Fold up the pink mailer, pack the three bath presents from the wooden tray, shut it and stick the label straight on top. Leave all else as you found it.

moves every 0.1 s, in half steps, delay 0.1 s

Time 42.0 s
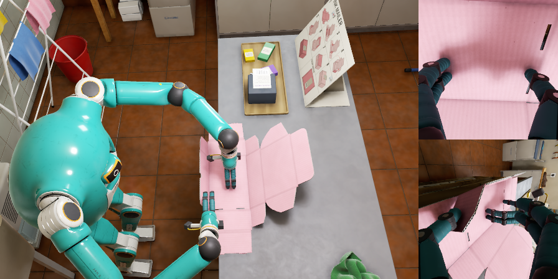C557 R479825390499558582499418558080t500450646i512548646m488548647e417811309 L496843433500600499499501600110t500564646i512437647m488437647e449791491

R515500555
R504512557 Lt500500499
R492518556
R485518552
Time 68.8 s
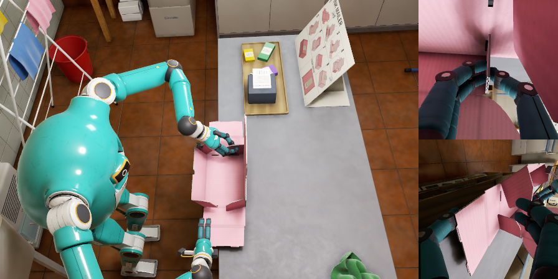C557 R474831367503566575503425566080t500450646i512548647m488547647e407791288 L500834455571570500500500600000t500506645i512492646m488492646e440797527

R501456546485500501500
R501458548490500500500t500501499
R500460549492500500500
R502462552492500500500
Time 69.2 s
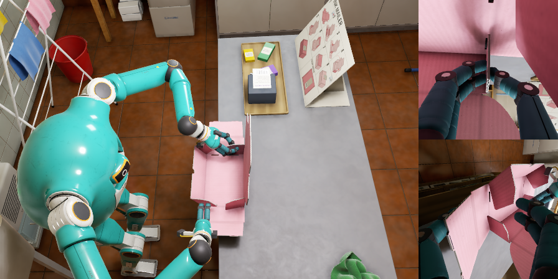C557 R474822377503573568503432573080t500450645i512548647m488547647e415787292 L500834455571570500500500600000t500506645i512492646m488492646e440797527

R503468554492500500500
R502474558489500501500
R502482560487498501500
R501486556488498499500t500502501
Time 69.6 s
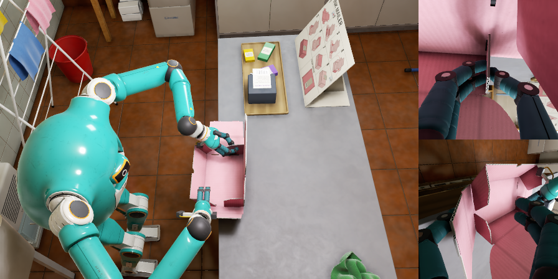C557 R474815389503578563504437578080t500450645i512548647m488548647e426785299 L500834455571571500500500600000t500506645i512492646m488492646e440797527

R500492527
R500500490502500500500
R500512451510500500500
R496522425516502500500e432502448
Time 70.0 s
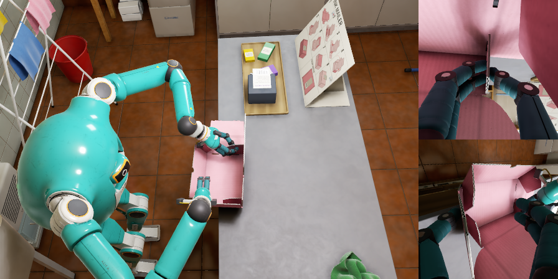C557 R475815390502579562503438579079t500451646i512548647m488548646e426785299 L500834455571570500500500600000t500506645i512492646m488492646e440797527

R483522420515502499500e419494443
R467520426513500499500e418488449
R453516433510500500500e413478452
R448514438508500500500t500499500e416468458 L500502500
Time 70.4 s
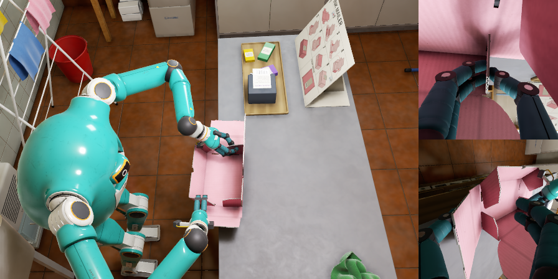C557 R469819375503573568503432573079t500452646i512548647m488548646e408783287 L500834455571570500501500600000t500506645i512492646m488492646e440797527

R464506462
R488504489502500500500
R500502500
hold
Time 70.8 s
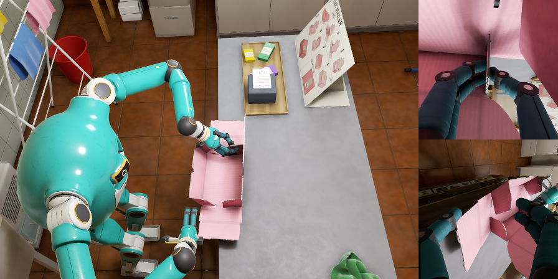C557 R463820369504571571503429571079t500451646i512548647m488548646e401779284 L500834455571570500500500600000t500506645i512492646m488492646e440797527

R500498492t500504500i500496500m500496500
R498492460t500512500i500488500m500488500
R497492427500502502500m500488500
R513512421t500509500i500488500m500488500
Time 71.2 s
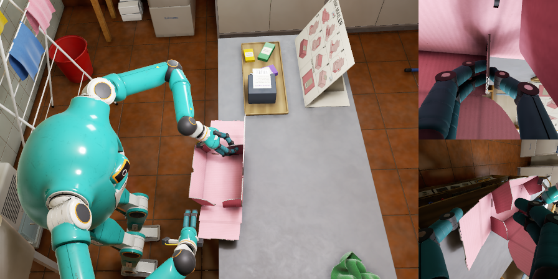C557 R463819363503571570503429571066t500458646i512541647m488541647e396775282 L500834455571570500501500600000t500506645i512492646m488492646e440797527

R532538430500502500500t500511500i500488500m500488500
R545558451500504500500t500512500i500488500m500488500e515538506
R551570467t500513500i500488500m500488500e530552514
R554576482500502500500t500507500i500495500m500496500e536562519
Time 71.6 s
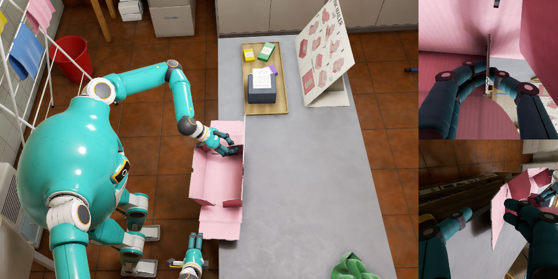C557 R469828350505571571505429571039t500471646i512527647m488527647e398783284 L500834455571570500500500600000t500506645i512492646m488492646e440797527

R549574492500504498500t500508498i500494499m500495499
R530548497t500504500i500496500m500497500
R511516499t500506498i500495499m500496499
R502500500498500500500t500513495i500490497m500490497
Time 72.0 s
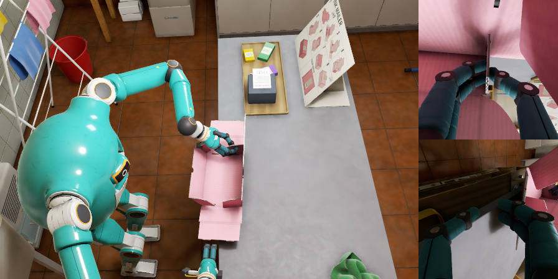C557 R478840348506570571506429570024t500480645i512521647m488521646e403791287 L500834455571570500500500600000t500506645i512492646m488492646e440797527

R500500500t500501500i500499500m500499500
R500500500t500505499i500495499m500496499
Rt500494503i500503502m500502502
Ri500502501 Lm500518490
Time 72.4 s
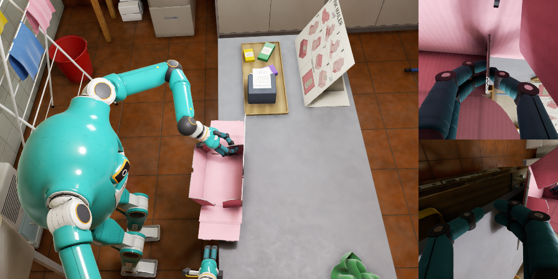C557 R477840348506571571506429570013t500486643i512515645m488516645e403791287 L500834455571570500500500600000t500506645i512492646m488492646e440797527

R500498500
hold
R502498500
hold
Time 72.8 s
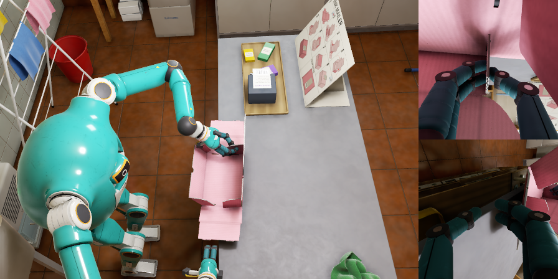C557 R477840348506571571506429570019t500481645i512518646m488518647e403791287 L500834455571570500500500600000t500506645i512492646m488492646e440797527

hold
hold
R500500518
R501498537
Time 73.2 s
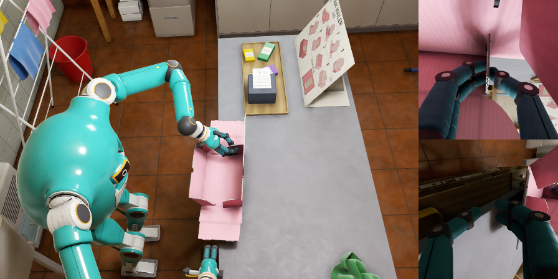C557 R478840349506571571506429570019t500481645i512518646m488518647e403791287 L500834455571570500500500600000t500506645i512492646m488492646e440797527

R504484540
R506468534498500500500
R510460533
R515460532496500501500
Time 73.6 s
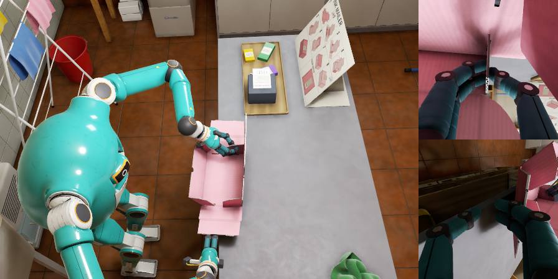C557 R479834357506571570506430571019t500481645i512517646m488518647e407790288 L500834455571570500500500600000t500506645i512492646m488492646e440797527

R514462534496500501500
R515464539494500500500
R515468541492500500500i500501500
R514472543492500500500
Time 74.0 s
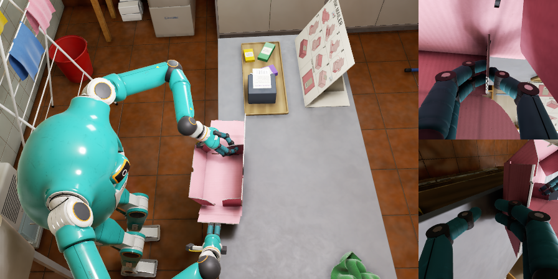C557 R482826365506574566506433574019t500481645i512518646m488518647e414788291 L500834455571571500500500600000t500506645i512492646m488492646e440797527

R514474545489500501500
R512476542489500501500e541484525
R510484527494500500500
hold
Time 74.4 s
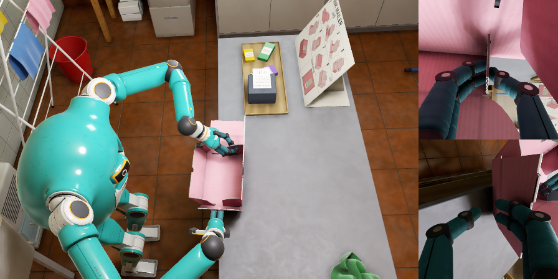C557 R485821373505579562507438578019t500481645i512518646m488518647e421786295 L500834455571570500500500600000t500506645i512492646m488492646e439797527

R500502502
R500500500
hold
R500500500498500500500t500497500i500503501m500503500
R503502511490500500500t500489500i500512500m500511500
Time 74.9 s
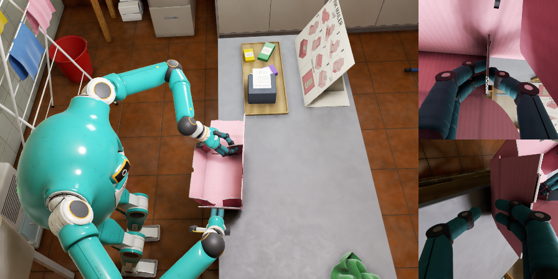C557 R485822373505579562507438578020t500481645i512518646m488518647e421786295 L500835455571571500500500600000t500506645i512492646m488492646e439797527

R508506527481500501500t500485500i500519500m500515500
R509502537479498503500i500519499m500513500
R506498541479498501500t500494500i500515499m500507500
R502494540484500500500
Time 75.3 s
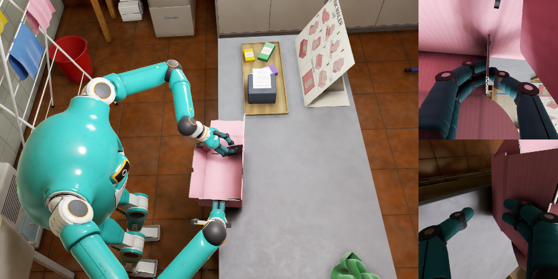C557 R487822379504587550507450586051t500466646i512537646m488532647e430784302 L500835455571571500500500600000t500506645i512492646m488492646e439797527

R501492537489500501500
R503490538492500500500i500501500
R503490538494500500500i500499501
R503490538496500501500i500498501
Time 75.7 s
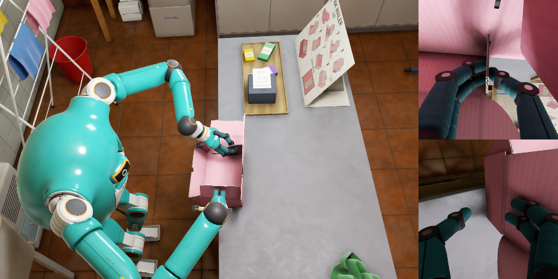C557 R487821386504590544507456589053t500466646i512540646m488533647e436783308 L500835455571571500500500600000t500506645i512492646m488492646e439797527

R503492538496500501500i500498501
R503498538496500499500
R502504540496500499500i500501501
R502516535
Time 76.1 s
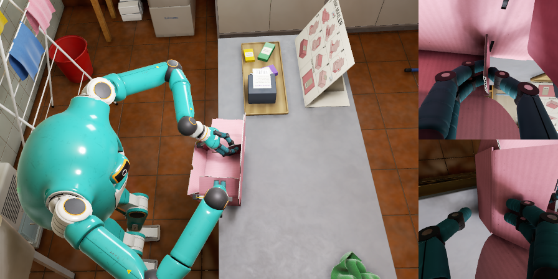C557 R488820394503591541507459591048t500466646i512533646m488531646e441783314 L500835455571570500500500600000t500506645i512491647m488493646e439797527

R503526528i500503501m500504501
R502524517
Rm500505501
Rm500506501
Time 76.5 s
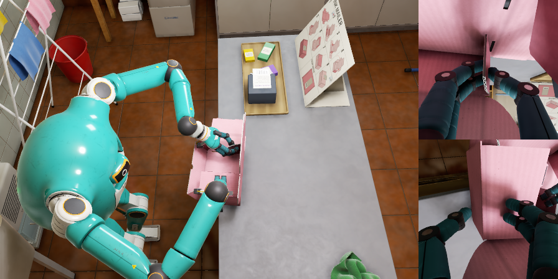C557 R488823399503591541507459591048t500466646i512533647m488530646e442785317 L500835455571570500500500600000t500506645i512491647m488493646e439797527

Rm500507501
Rm500507501 Lt500482490i500514494m500513494
Rm500507501 Lt500489495i500508497m500506498
Lt500521506i500475506m500480506
Lt500565501i500441501m500439502
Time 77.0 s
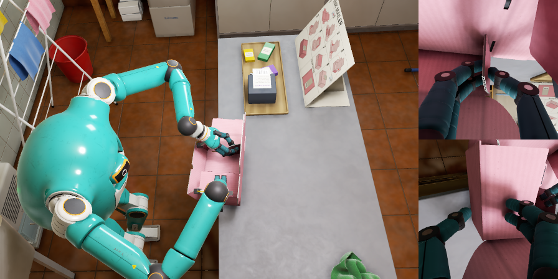C557 R488823399504591541507459591050t500466646i512533647m488534646e442785317 L500835455571571500500500600002t500508646i512487648m488490647e439797527

Lt500590483i500417486m500415487
Lt500572475
Rm500501501 Lt500535481
Ri500499500m500500501 Lt500515489i500483488m500481487
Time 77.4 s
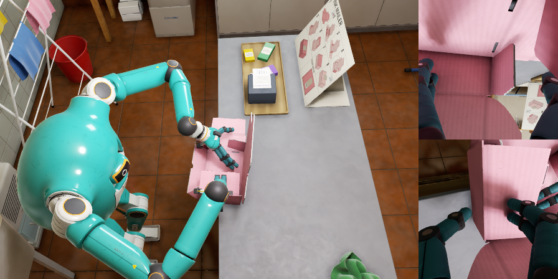C557 R488823399504591541507459591052t500466646i512535647m488536647e442785317 L500835455571570500500500600126t500593633i512408637m488409637e439797527

Li500489491m500489491
Ri500498500m500499501 Li500493494
Rm500498500 L500498500t500503497
L485486501t500501499
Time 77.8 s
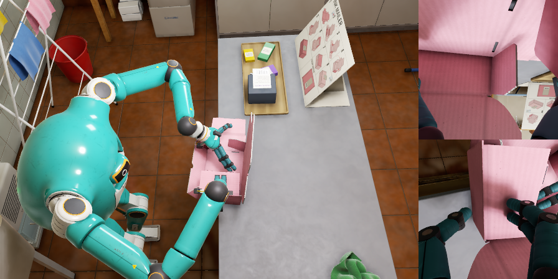C557 R488823399504591541507459591051t500466646i512534647m488536647e442785317 L500834455571570500500500600126t500602626i512398629m488400630e439797527

Rm500498500 L467468502498500500500t500500499
Rm500497500 L455460514476492504500
L453464530446482511500
Rm500496500 L460474544429478520500
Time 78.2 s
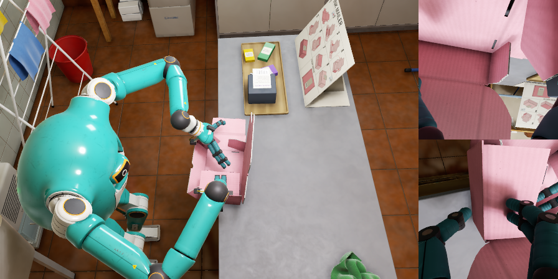C557 R488823399504591541507459591051t500466646i512534647m488536647e442785317 L491827457569572490494519598126t500602626i512398629m488400630e433795535

Rm500495499 L469482550424478524500e396466594
L479488552424478531500
L488494555427478537500
Rm500497500 L499500553430480542500
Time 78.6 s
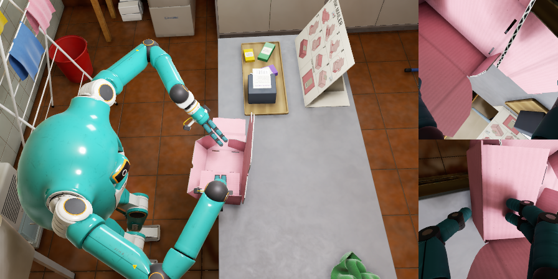C557 R488823399504591541507459591050t500466646i512534647m488532646e443785317 L486824468556573460469563571126t500602626i512398629m488400630e412786553

Ri500499499 L506508551433482545500e436494527
Rm500499500 L513514547434484550500e461536509
Ri500499499m500500501 L517520541437488554500e485562494
Rm500501500 L519526531439492561500
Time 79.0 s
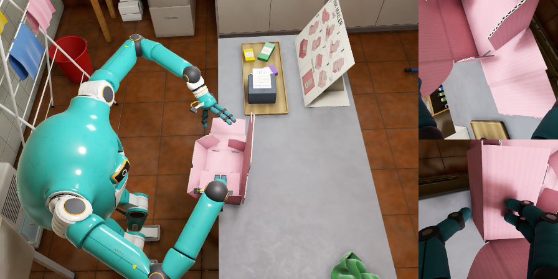C557 R488823399504591541507459591049t500466646i512533646m488532646e443785317 L488827478537564433437570532126t500602626i512398629m488400630e402790556

L520530517443498564500
Ri500500501 L520536501446502567500
L518542486452506570500
L514546462457512572500
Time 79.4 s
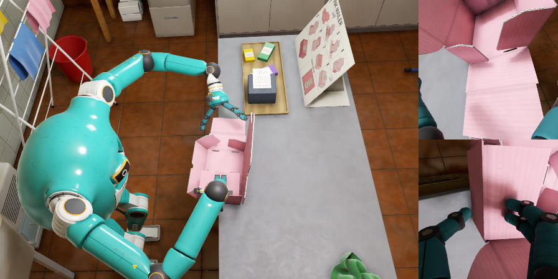C557 R488823399504591541507459591049t500466646i512533647m488532646e443785317 L492835478505541409406533509126t500602626i512398629m488400630e413806546

Rm500501501 L509550440462516571500
L504536450475514550500
Rm500502501 L501516480490506522500
L500502500
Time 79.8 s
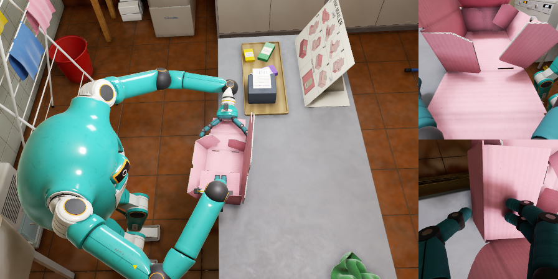C557 R488823399503591541507459591049t500466646i512533647m488533647e443785317 L492841469488525404401506514126t500602626i512398629m488400630e426814531

hold
hold
L499508481
L497512462
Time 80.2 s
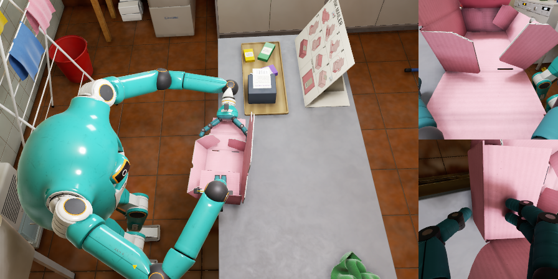C557 R488823399504591541507459591049t500466646i512533647m488533647e443785317 L492841468488525404401505514126t500602626i512398629m488400630e426814531

L496512458
L498506465
L498502468e503500497
L498500475
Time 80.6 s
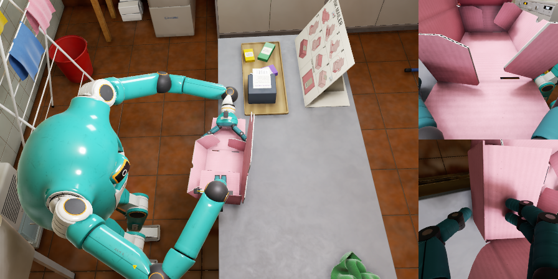C557 R488823399504591541507459591050t500466646i512533647m488533647e443785317 L491843460488525404401505514126t500602626i512398629m488400630e426816529

L499500485
hold
L500500500
hold
Lt500492509i500505505m500505506
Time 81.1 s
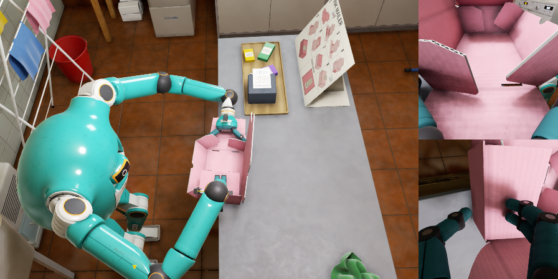C557 R488823399504591541507459591050t500466646i512533647m488533647e443785317 L491843458488525404401506514126t500602626i512398629m488400630e426816529

Lt500490510i500511509m500508507
Lt500489510i500512509m500512509
Lt500492506i500515510m500504503
Lt500489508i500516510m500494495
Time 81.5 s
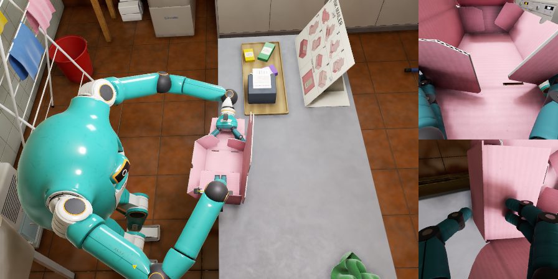C557 R488823399503591541507459591049t500466646i512533647m488533647e443785317 L491843459489525404401506513126t500593635i512406636m488409639e426816530

Rm500501500 Lt500486509i500516509m500493494
Lt500485510i500516509
Ri500501500 Lt500485508i500515508m500495496
Ri500502500 Lt500491504
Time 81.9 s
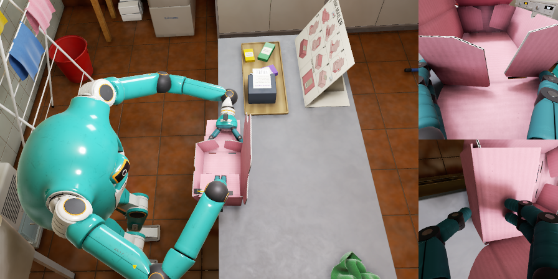C557 R488823399503591541507459591049t500466646i512531646m488533647e442785317 L491843459488525404401506514126t500581644i512419643m488406637e426816529

Lt500503497i500502501
Ri500503500
Lt500515491i500488493m500498498
Ri500503501m500499500 Lt500518489i500484491
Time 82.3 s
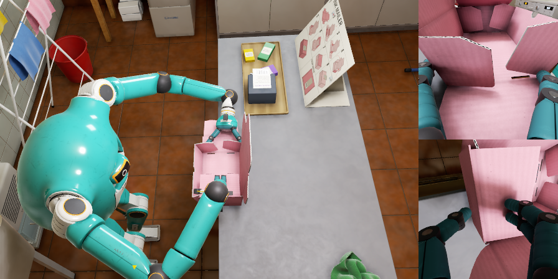C557 R488823399503591541507459591050t500466646i512532646m488534646e442785317 L491843458488525404401506514126t500585640i512418643m488405636e426816529

Ri500503501 Lt500509494
Lt500499500i500499498m500502501
Rm500498500 Lt500502497i500497496m500496495
Lt500510491i500491492m500491493
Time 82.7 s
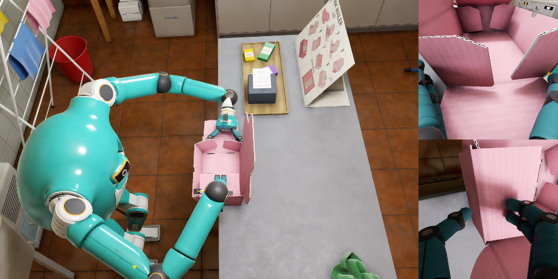C557 R488823399503591541507459591050t500466646i512534647m488533647e442785317 L491843458488525404401506514126t500593635i512409637m488410639e426816529

Lt500509491m500490492
Lm500492493
Lm500494494
Ri500500501 Lm500496496
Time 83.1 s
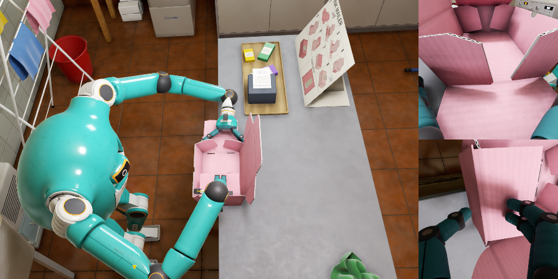C557 R488823399503591541507459591050t500466646i512535647m488533647e443785317 L491843458488525404401506514126t500601626i512398629m488400631e426816529

hold
Ri500499500
hold
Rm500501500 L495502495500498500500
Ri500498500 L491502487500494500500
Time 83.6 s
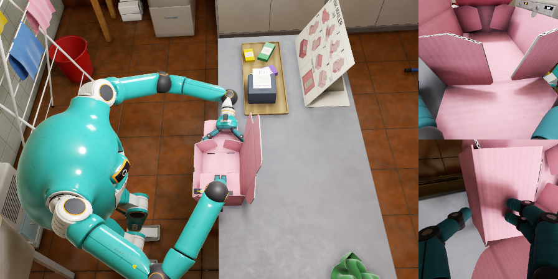C557 R488823399503591541507459591050t500466646i512534647m488532647e443785317 L491843458488525404401506513126t500602626i512398629m488397629e425816530

L487500485500492500500
L485500486500490500500
L485502486500490500500
Ri500497500 L487502486500492500500
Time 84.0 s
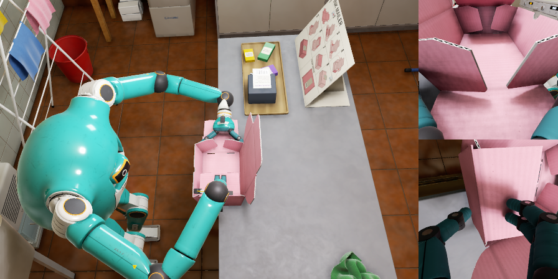C557 R488823399503591541507459591050t500466646i512534647m488533646e443785317 L488843455494526404400506507126t500602626i512398629m488397629e420818533

L492500490500496500500
L497500495500498500500
hold
hold
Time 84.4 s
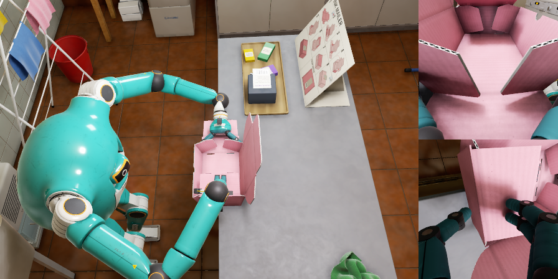C557 R488823399503591541507459591050t500466646i512533647m488533647e443785317 L487843453498526403400506503126t500602626i512397628m488397629e418819534

Lt500493508i500499500m500504504
Lt500490510m500513510
Lt500489510i500511509m500514510
Lt500492506i500515512m500511507
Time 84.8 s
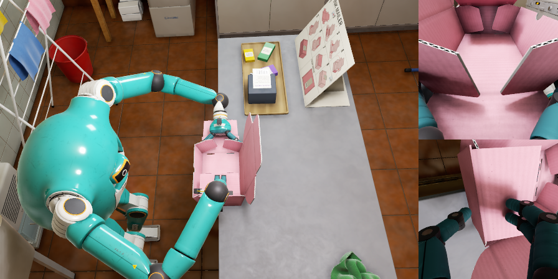C557 R488823399503591541507459591050t500466646i512533646m488533647e443785317 L487843453498526403400506504126t500595633i512394626m488404635e418819534

Lt500487509m500512508
Lt500484510m500512507
Lt500485509m500512507
Ri500502501 Lm500514508
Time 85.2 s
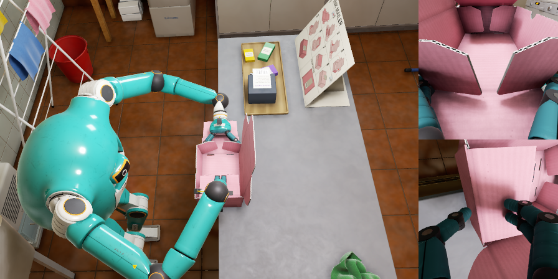C557 R488823399503591541507459591048t500466646i512530646m488533647e443785317 L487843453498526403400506504126t500588639i512404634m488410639e418818534

Li501505504m500514508
R500502500i500503501 Li501506505m500515508
hold
Ri500503500
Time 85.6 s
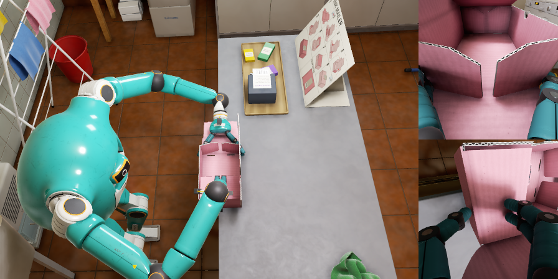C557 R488823399503591541507459591049t500466646i512531647m488533647e442785317 L487843454498526403400506504126t500585640i512406636m488412640e418818534

R502502500i500503500 L500502498m500501500
R512502501 L509502498
R520500501 L521502497
R527500500 L527502498i500507505m500503501
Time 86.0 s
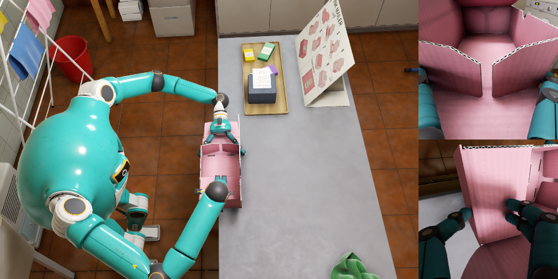C557 R490823399503591541507459591050t500466646i512533647m488533647e443785318 L489843453498525403400506504126t500584641i512406636m488411639e420818532

R525502500 L525502500m500505502
R514502501 L515502499t500494503m500506503
R506500501m500499500
hold
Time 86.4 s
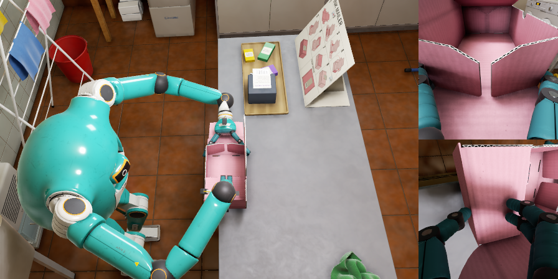C557 R493823398503591541507459591051t500466646i512534647m488533646e444785320 L492843453497526403400505504126t500584641i512406637m488412639e423818530

hold
R498512501487496501500
R496522501473490500500
R497528505465492502500i500499500e528478544
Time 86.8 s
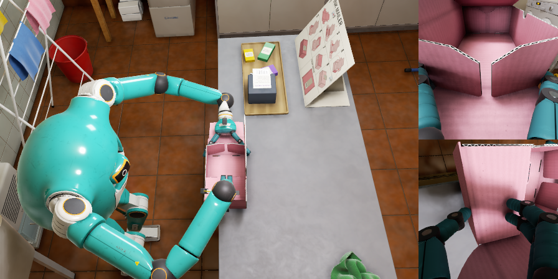C557 R493825399502593535506464593051t500466646i512534647m488533646e446784323 L492843453498526403400505504126t500584641i512406637m488412639e423818530

R499530506461496501500e530476553
R499530506458498502500
R499526504461500501500i500499500
R500518502473500500500
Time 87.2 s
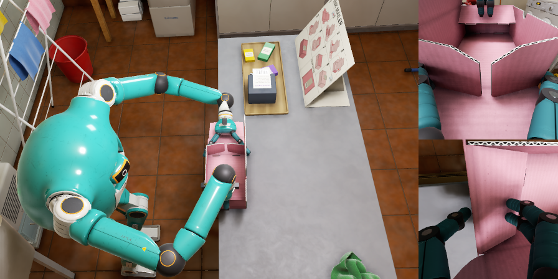C557 R493830399500600508503492600050t500466646i512534647m488533646e452780334 L492843453498526403400505504126t500584641i512406637m488412639e423818531

hold
Rm500500501
hold
R502504499t500504500
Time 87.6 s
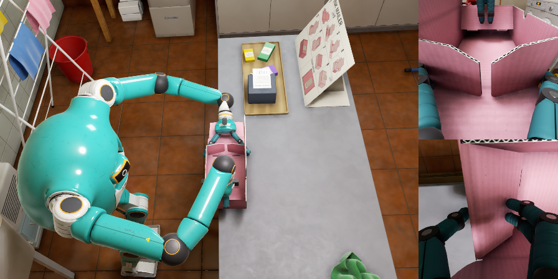C557 R493832399500600500503500600050t500466646i512534647m488533647e453779337 L492843453498526403400505504126t500584641i512406637m488412639e423818531

R501510496t500505500
R501518496t500505500
R501522496t500506500
R501524496t500506500
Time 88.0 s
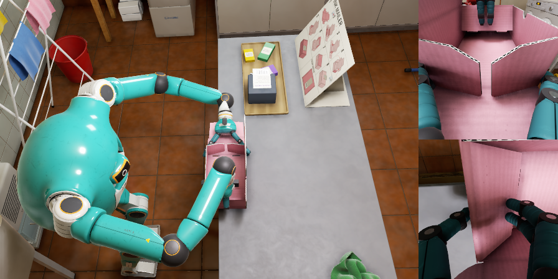C557 R493834398500600500503500600046t500470646i512534647m488533647e453781336 L492843453498526403400505504126t500584641i512406637m488412639e423818531

R501522494t500502500
R501518494t500505498i500495499m500494498
R500516492i500494499
R500516492t500505498m500494499
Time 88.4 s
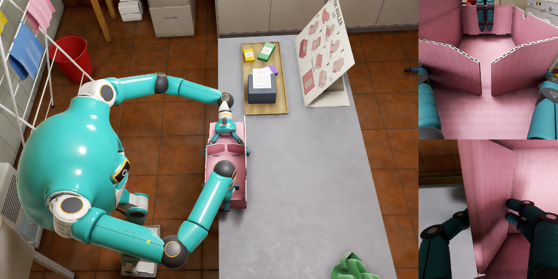C557 R493838397500600500503500600039t500475645i512532646m488532646e452783335 L492843453498526403400505504126t500584641i512406637m488412639e423818531

R500512492
R500506492i500497500m500497500
R500504492t500502500i500497500m500497500
R502502492t500502500i500497500m500497500
